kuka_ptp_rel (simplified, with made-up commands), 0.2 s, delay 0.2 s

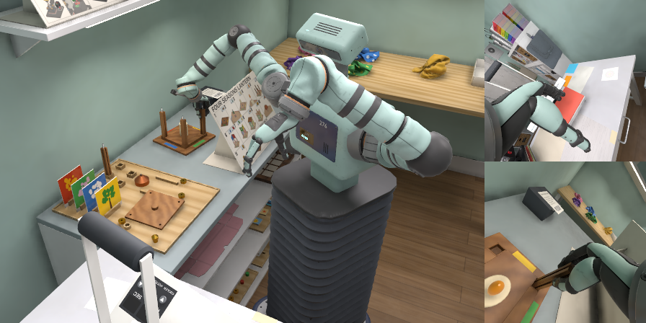R joints 53 119 -98 98 -114 91 -56, 123 -668 121, 0 0 -100, -94 -33 0, 17, tips 13 24 105, 20 54 106, 6 54 105. L joints 114 80 -65 97 131 -113 82, 470 260 512, 0 0 -100, -100 0 0, 81, tips 13 10 103, 18 -89 104, 3 -90 105. Torso joints 307. Base. Camera 950 887 1036, -46 -69 -55, -83 55 0

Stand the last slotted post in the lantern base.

R: GRIP(25.9)
